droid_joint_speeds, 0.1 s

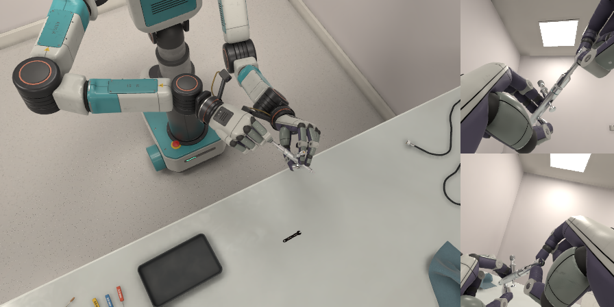R joints 98 39 -97 107 -7 -44 120, 663 2 1131, 65 53 -54, 65 -2 76, 0, tips 18 37 104, 19 58 103, 7 33 70, -8 29 64, -17 31 56. L joints 31 -6 -10 93 -42 -9 76, 710 50 1081, 89 -44 -12, -34 -46 -82, 21, tips 15 -29 122, 23 -65 122, 6 -66 123, -8 -29 64, -17 -31 56. Torso joints 370. Camera 1019 -266 1928, -42 20 -89, 45 89 -1

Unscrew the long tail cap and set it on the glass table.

[-0.06, 0.16, 0.09, -0.36, -1.04, 1.35, -0.33, 1.00, 0.000, 0.000, 0.000, 0.000, 0.000, 0.000, 0.000, 0.000, 0.000, 0.000, 0.000, 0.000, 0.000, 0.000, 0.000, 0.00, 0.00, 0.00, 0.00, 0.00, 0.00, 0.00, 0.94, 0.000, 0.000, 0.000, 0.000, 0.000, 0.000, 0.000, 0.000, 0.000, 0.000, 0.000, 0.000, 0.000, 0.000, 0.000, 0.000]
